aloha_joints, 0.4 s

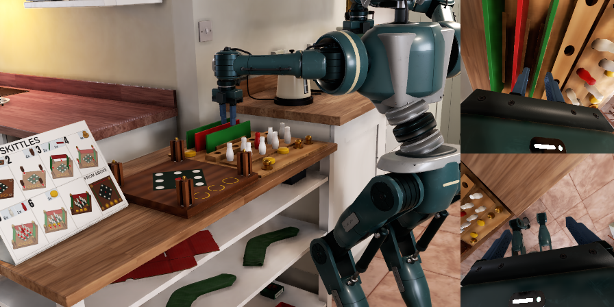R joints 120 41 -93 108 -63 99 -111, 389 -150 1048, 0 0 -100, 0 -100 0, 110. L joints 90 49 -97 78 -89 82 -38, 540 321 831, 0 0 -100, -92 -39 0, 32. Torso joints 307. Base. Camera -1144 1167 1295, 85 -43 -30, -46 -89 -4
[1.563, 0.849, -1.696, 1.354, -1.545, 1.437, -0.665, 0.30, 2.087, 0.720, -1.620, 1.891, -1.108, 1.722, -1.943, 1.00, 0.307, 0.000, 0.000, 0.000]

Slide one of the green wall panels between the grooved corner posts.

[1.490, 0.833, -1.710, 1.328, -1.574, 1.361, -0.670, 0.30, 2.087, 0.720, -1.620, 1.891, -1.108, 1.722, -1.943, 1.00, 0.307, 0.000, 0.000, 0.000]
